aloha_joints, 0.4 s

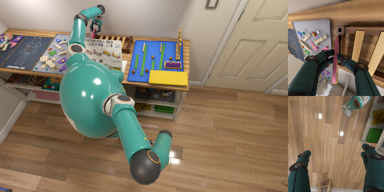R joints 65 133 -113 143 69 -36 -21, 112 -455 64, 1 1 -100, 64 77 1, 126, tips 0 -75 146, 12 74 147, -12 74 147. L joints 80 79 -101 39 -85 88 -75, 356 740 141, -43 31 -85, 51 -70 -51, 0, tips 0 9 145, 12 -8 146, -12 -8 146. Torso joints 475. Base. Camera -61 -562 1024, 29 42 -86, 76 -65 -5
[1.391, 1.378, -1.755, 0.678, -1.484, 1.531, -1.310, 0.00, 0.000, 0.009, 0.145, 0.012, -0.008, 0.146, -0.012, -0.008, 0.146, 1.129, 2.322, -1.976, 2.503, 1.200, -0.637, -0.372, 1.00, 0.000, -0.075, 0.146, 0.012, 0.074, 0.147, -0.012, 0.074, 0.147, 0.475, 0.000, 0.000, 0.000]

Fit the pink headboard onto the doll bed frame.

[1.392, 1.381, -1.759, 0.700, -1.492, 1.528, -1.290, 0.00, 0.000, -0.014, 0.132, 0.012, 0.011, 0.137, -0.012, 0.013, 0.136, 1.129, 2.321, -1.976, 2.502, 1.200, -0.637, -0.372, 1.00, 0.000, -0.075, 0.146, 0.012, 0.074, 0.147, -0.012, 0.074, 0.147, 0.475, 0.000, 0.000, 0.000]
